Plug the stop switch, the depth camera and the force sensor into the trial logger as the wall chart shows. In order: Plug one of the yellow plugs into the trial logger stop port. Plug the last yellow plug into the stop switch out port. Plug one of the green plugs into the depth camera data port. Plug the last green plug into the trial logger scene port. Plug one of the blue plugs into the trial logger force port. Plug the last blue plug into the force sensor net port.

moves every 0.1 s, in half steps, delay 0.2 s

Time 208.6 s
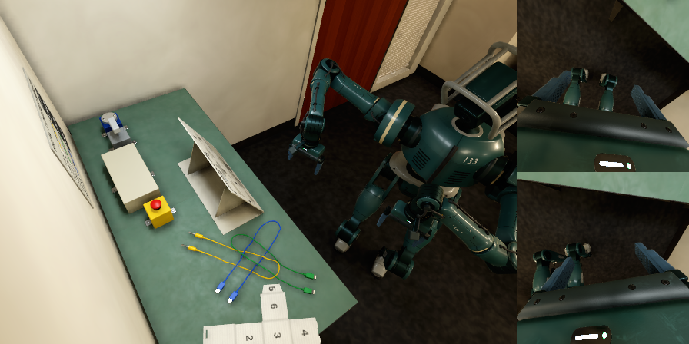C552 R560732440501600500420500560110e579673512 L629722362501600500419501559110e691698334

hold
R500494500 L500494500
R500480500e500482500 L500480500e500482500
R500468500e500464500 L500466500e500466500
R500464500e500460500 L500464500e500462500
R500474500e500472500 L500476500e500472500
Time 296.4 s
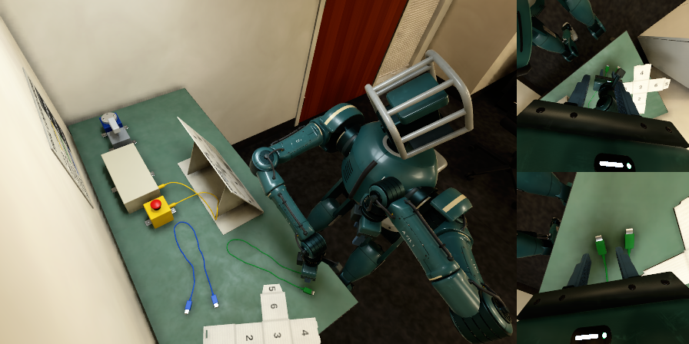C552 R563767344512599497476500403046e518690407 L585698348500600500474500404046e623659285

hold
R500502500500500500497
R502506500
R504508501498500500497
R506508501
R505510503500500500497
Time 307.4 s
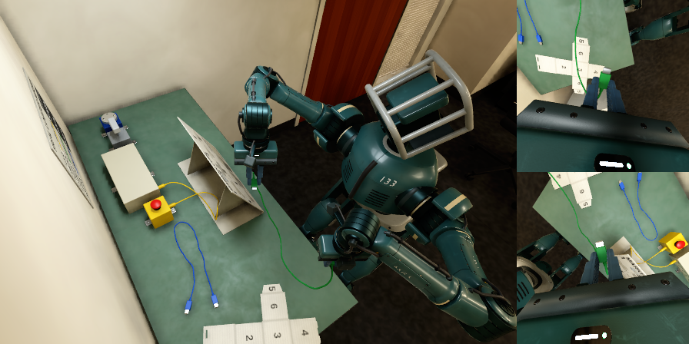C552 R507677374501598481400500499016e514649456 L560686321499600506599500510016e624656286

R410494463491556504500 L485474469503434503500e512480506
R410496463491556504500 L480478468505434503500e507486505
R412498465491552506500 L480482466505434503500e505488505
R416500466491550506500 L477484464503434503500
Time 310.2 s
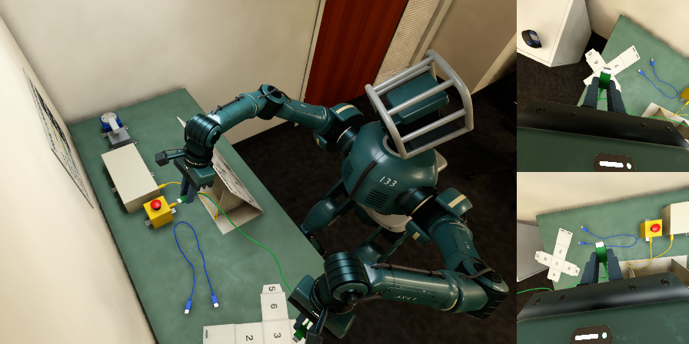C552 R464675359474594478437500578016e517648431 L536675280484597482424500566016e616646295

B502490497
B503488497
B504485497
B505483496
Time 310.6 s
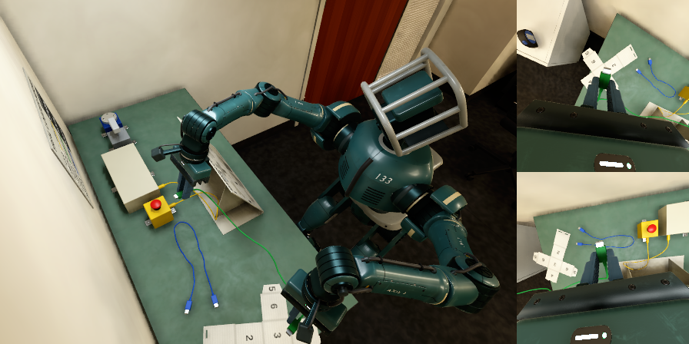C552 R461675362474594479438500578016e514648433 L533675284484597482425500566016e613646297

B505481495
B505479495
B506477495
B506476494
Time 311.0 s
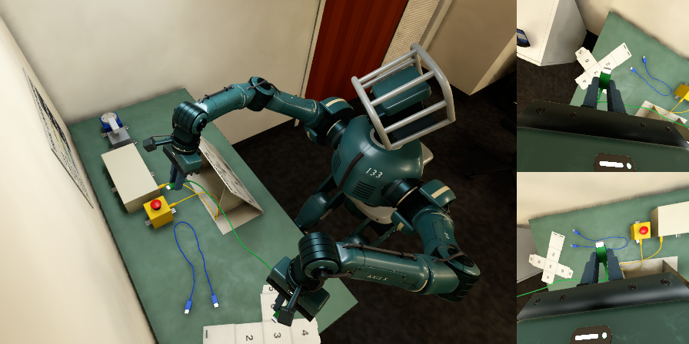C552 R454675370473594479438500579016e509648440 L525675290483597482426500567016e606646302

B507474494
B507472493
B508470493
B508469492
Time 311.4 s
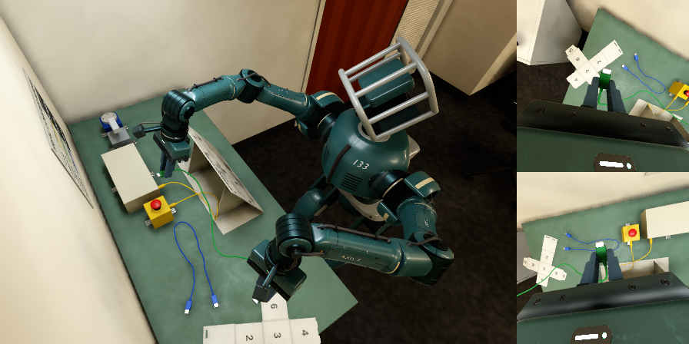C552 R445675380473594479440500580016e501648449 L515675299483597482427500568016e596646310

B508468492
B508466492
B509465492
B510464491
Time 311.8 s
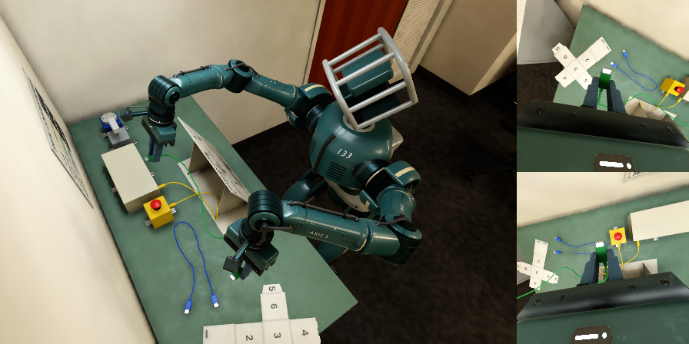C552 R434675394473594480442500581016e492648461 L501675312483597483429500570016e583646320

B510462491
B510461491
B510461491
B510461490
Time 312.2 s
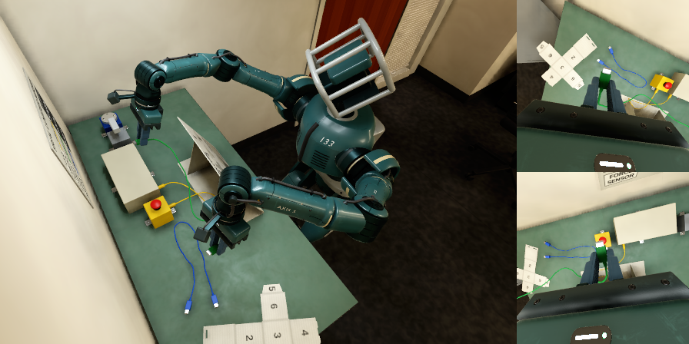C552 R421675410472594481444500583016e481648475 L486675326482597483431500572016e569646332

B510460490
B510460491
B510460491
B510460490
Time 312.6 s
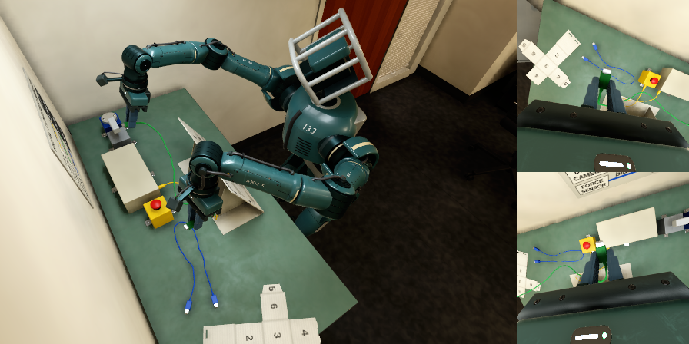C552 R408675428471594482446500584016e470648492 L471675342482597484433500574016e554646346

B510460490
B510460490
B510460490
B510460491
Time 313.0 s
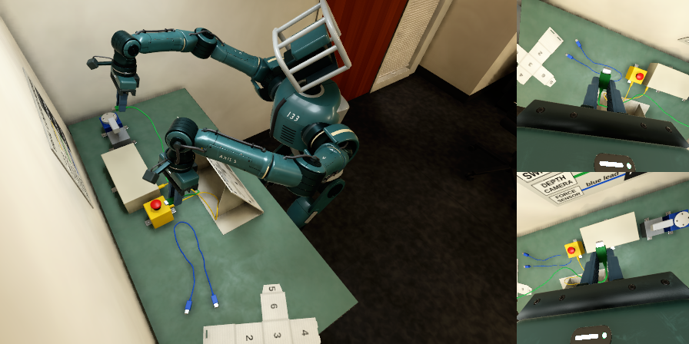C552 R395675447471594482449500586016e459648508 L456675359481597484435500576016e539646360

B510461491
B510462491
B510463491
B510463491
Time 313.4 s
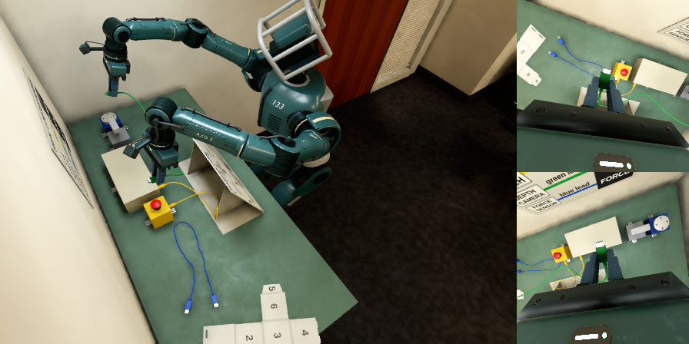C552 R385675463471594483451500587016e449648525 L443675374481597485437500577016e524646375

B509465491
B508466492
B508467492
B508469493
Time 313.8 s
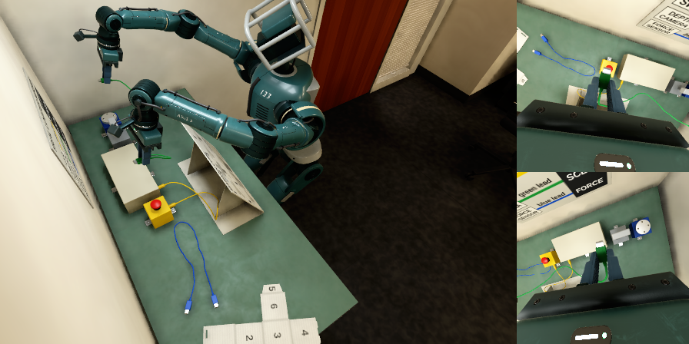C552 R373675483470594484454500589016e440648541 L428675392480597485439500579016e511646388

B508471493
B507472493
B507473493
B506475494
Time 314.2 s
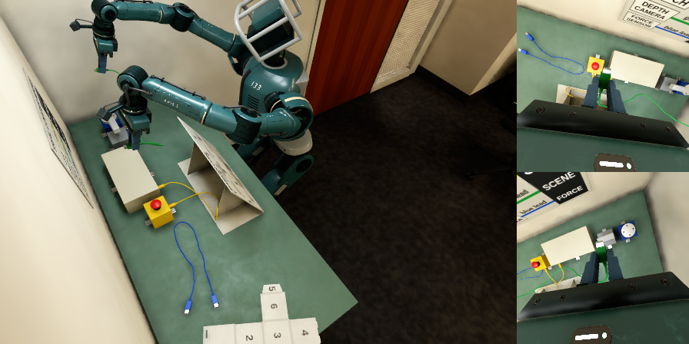C552 R364675498470594485456500590016e432648555 L417675405480597486441500581016e500646400

B506477495
B506479495
B505482496
B504484496
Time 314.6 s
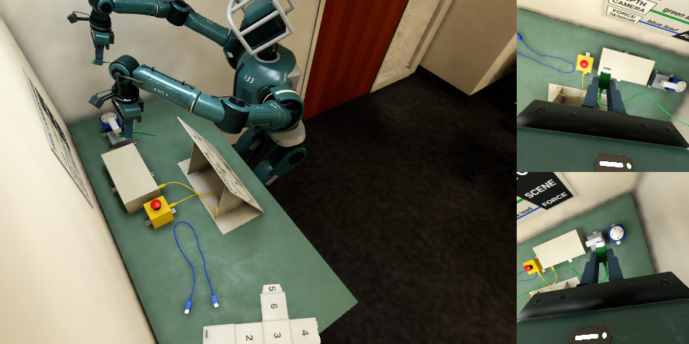C552 R358675510469594485457500590016e427648566 L409675416480597486442500582016e491646410

B504485496
B503487497
B503490498
B502493498
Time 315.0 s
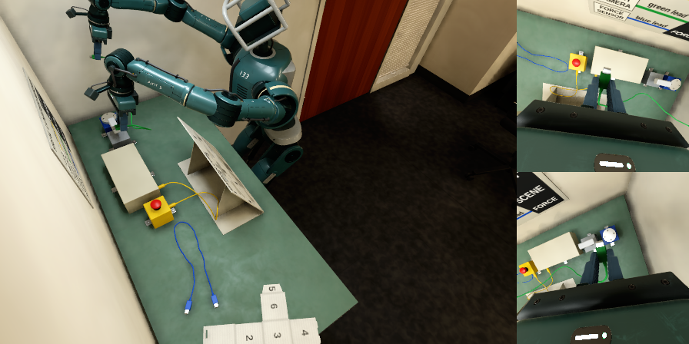C552 R354675518469594486458500591016e423648573 L404675424480597486443500582016e486646417

R502498498 B501495498
B501496499
hold
hold
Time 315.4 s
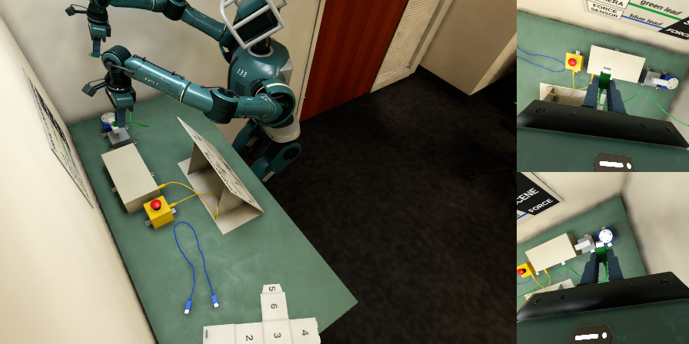C552 R352675521469594486459500591016e421648577 L402675427480597486444500583016e483646420

hold
hold
hold
R518508496502498498500 L503510512502500498500
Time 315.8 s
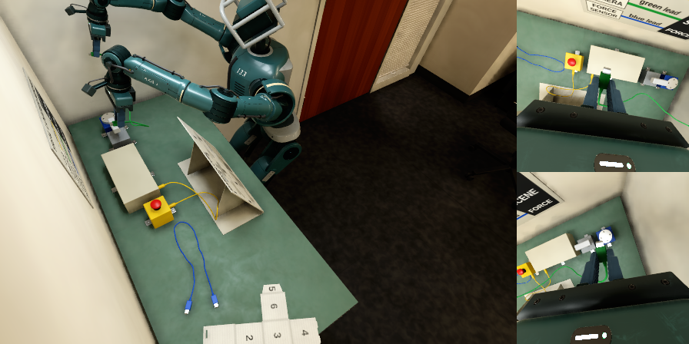C552 R352675521469594486459500591016e421648577 L402675427480597486444500583016e482646421

R541518491503496493500 L508522527505500493500
R562528486504496491500 L514534542508500490500
R579536480506494488500 L518542553509500488500
R591542477507492486500e501498524 L519554555509500486500
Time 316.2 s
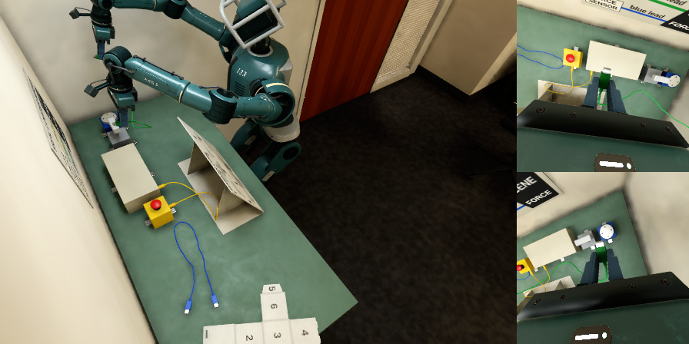C552 R357677520472595487457500590016e421648580 L403678431483598488444500583016e482646421

R593546477509492484500e504498518 L516560552509502486500
R593552477509492484500 L514568544508502488500
R587560478509492486500 L510574535506500492500
R576574481507494486500 L505578523505500495500e493526489
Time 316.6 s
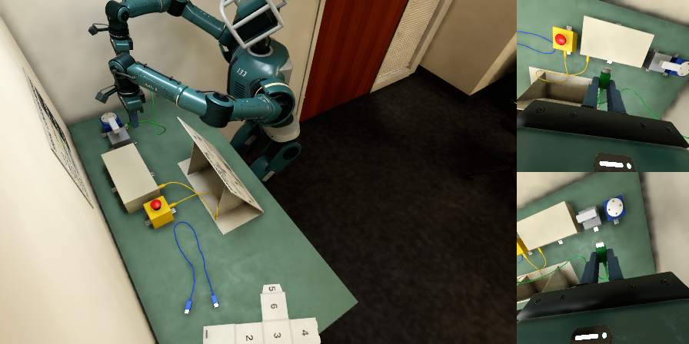C552 R377687515482598491453500588016e421648585 L406690442493600495444500583016e480650420

R562584484506494488500 L504578518505500495500e494524491
R542594488506494490500 L503580512e492528492
R529600491505494493500 L500582508502500498500e492532492
R511604495503496493500 L499580506502500498500
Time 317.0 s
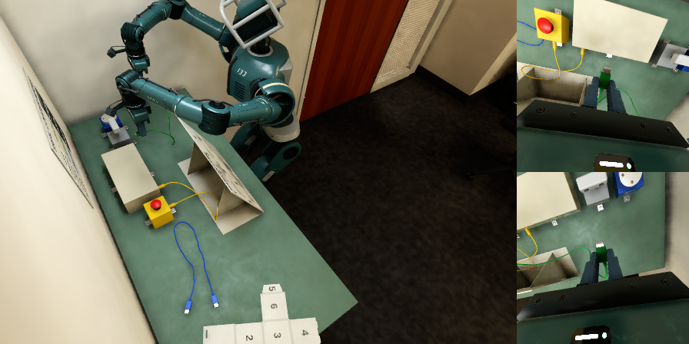C552 R392704511491599495448500586016e419651586 L408707447497600498444500583016e478655418

R498604498501496496500e482544494 L499580506502500498500
R485604499e484544491 L499582506
R475600500500498500500e486546491 L501580506502500500500
R458596504498498502500e487548489 L502580508
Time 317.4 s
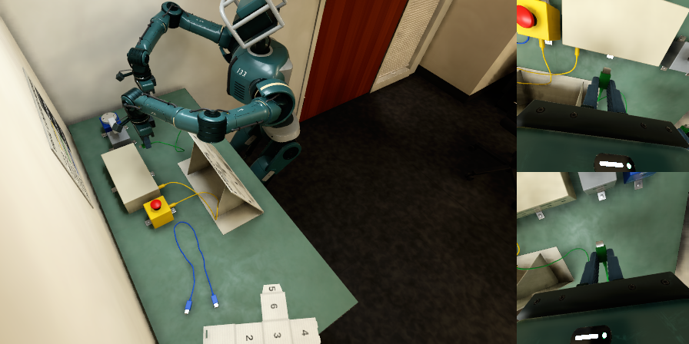C552 R394726510496600497445500584016e416660584 L408725449499600499444500583016e476663417

R444588507 L503580505502500498500
R434574509497498505500 L506576507
R428560508495500507500 L506572507
R432546509495500507500 L508562508
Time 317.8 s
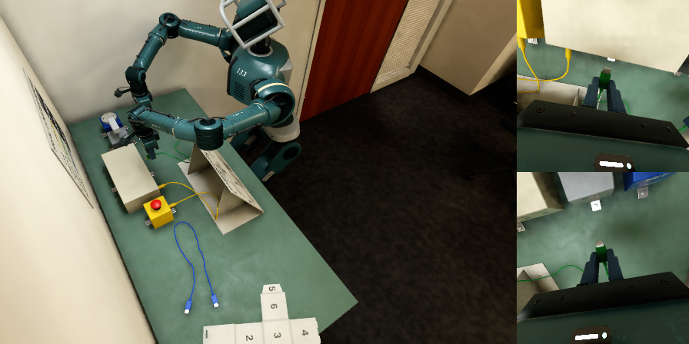C552 R385747511495600497444500583016e413671582 L408742450500600500444500583016e473670416

R444536507497500505500 L508550506e496518501
R456528506497500505500 L505538505e495510503
R470520503 L503526503
R484510502 L502512502
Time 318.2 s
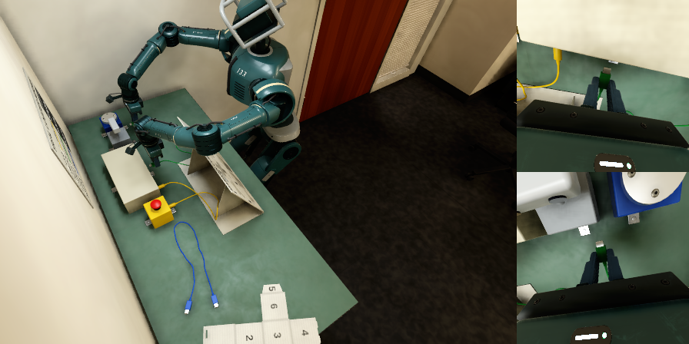C552 R371757513491599494444500583016e411680580 L410755452500600500444500583016e472677416

hold
hold
L500500500
hold
hold
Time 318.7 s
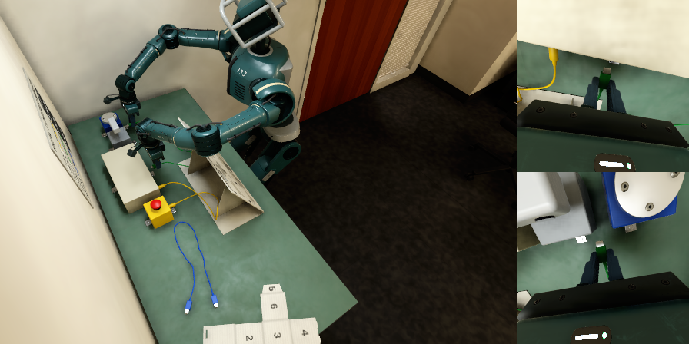C552 R368758513490599493444500583016e411682578 L410758452500600500444500583016e471678416

L494504508
L488508517
L481512525
L479514525500498502500
L481516523
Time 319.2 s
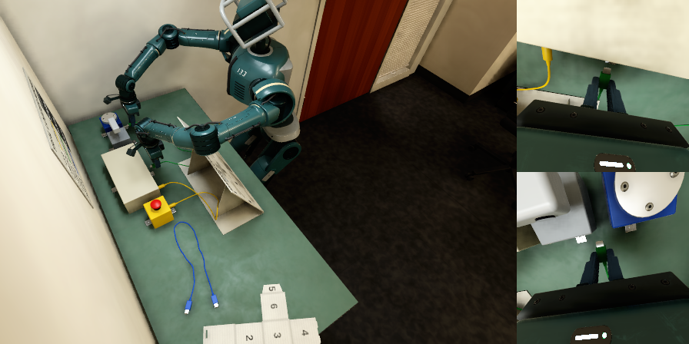C552 R368758513490599493444500583016e411682578 L409759454500600500444500583016e470679418

L484518520
L487516515
L488512509
L490508502
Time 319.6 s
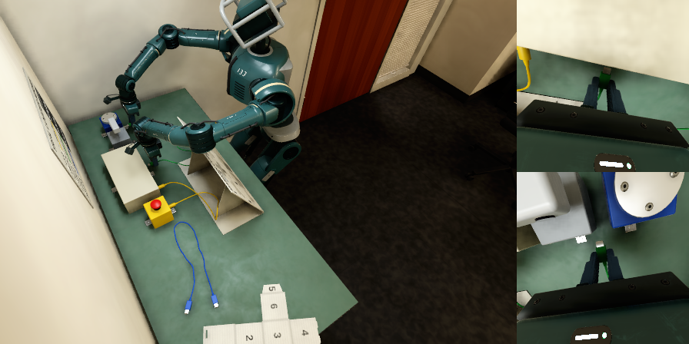C552 R368758513490599493444500583016e411682578 L405762459500600500444500583016e466681423

L494504499
L496500499
hold
hold
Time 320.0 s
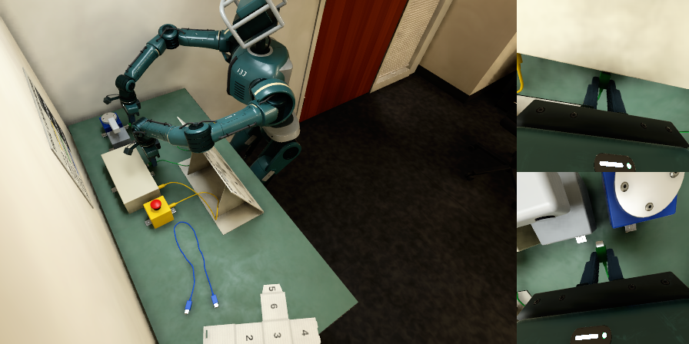C552 R368758513490599493444500583016e411682578 L403764460500600500444500583016e464683424

hold
L498500498
L495500497
L495502495500502498500
L495502495
